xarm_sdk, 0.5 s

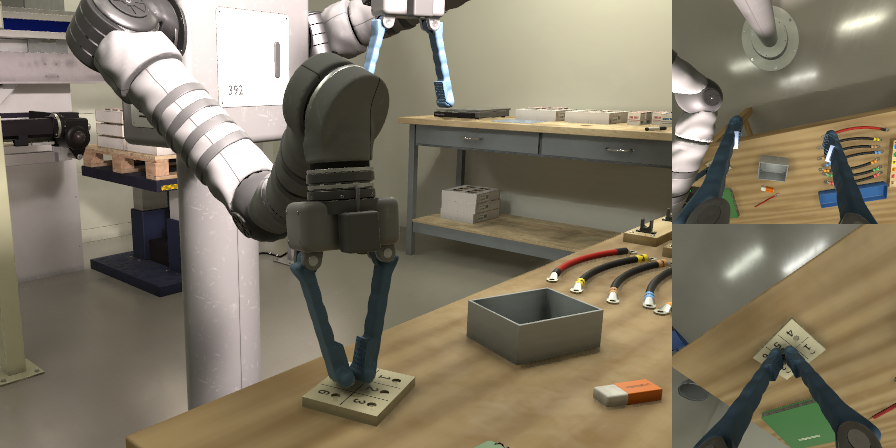R 593 -395 27, 15 -9 -99, 49 87 0, 4. L 416 -12 266, 0 0 -100, 49 87 0, 124. Camera 931 -880 299, -58 79 -22, 80 60 1
right.set_servo_cartesian([592.6, -395.4, 27.0, -179.7, 9.8, 150.4])
right.set_gripper_position(29)
left.set_servo_cartesian([415.8, -12.0, 265.5, -179.9, 0.0, 150.5])
left.set_gripper_position(850)

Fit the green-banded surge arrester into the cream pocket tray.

right.set_servo_cartesian([630.9, -415.9, 36.2, -179.8, 9.8, 150.4])
right.set_gripper_position(37)
